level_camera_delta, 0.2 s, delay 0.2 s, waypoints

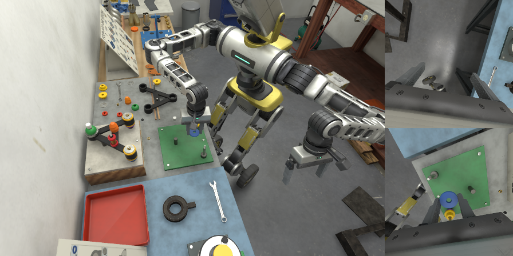R 32 709 559, 0 100 1, -99 0 -12, 41. L 374 628 318, 6 97 -25, -97 0 -23, 110. Base. Camera 836, 3 78 63, 100 -3 0

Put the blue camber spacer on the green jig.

R544510452499489500490 L499500500500501500500 B500500500
